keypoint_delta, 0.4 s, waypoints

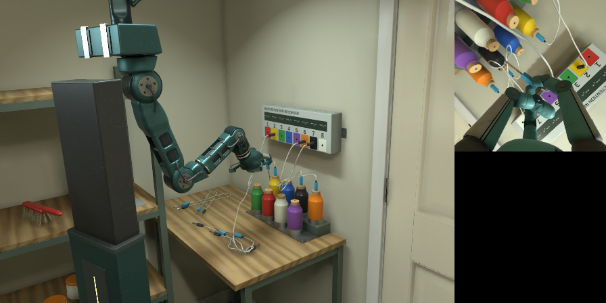R 138 456 1534, 60 41 69, 16 -90 40, 19, tips 0 29 106, 11 6 152, -10 6 152. Base. Camera 755, -1 25 97, 100 5 0

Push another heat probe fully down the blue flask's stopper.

R510486583515504479525512469t500500501i482489489m519489488 B500500500
